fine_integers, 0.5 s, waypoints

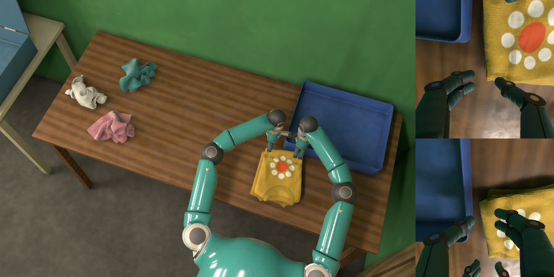R 640 -51 106, 0 1 -100, -100 -6 0, 32, tips 0 -25 145, 12 24 146, -12 24 147. L 632 76 104, 0 1 -100, -100 -6 0, 33, tips 0 26 146, 12 -25 147, -12 -24 147. Base. Camera -222 14 1775, 42 18 -89, 34 -94 -3
63960,-5072,10645,-22860,21487,49,3222,0,-2509,14545,1151,2412,14648,-1152,2433,14678,63164,7576,10379,-22813,21500,20,3277,0,2556,14590,1152,-2455,14656,-1151,-2407,14666,0,0,0

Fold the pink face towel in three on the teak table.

53707,-8176,19510,-22904,21540,16,3210,0,-2504,14550,1152,2479,14637,-1151,2455,14687,55166,13668,19415,-22810,21500,22,3267,0,2597,14578,1151,-2439,14648,-1152,-2415,14651,-5,100,0
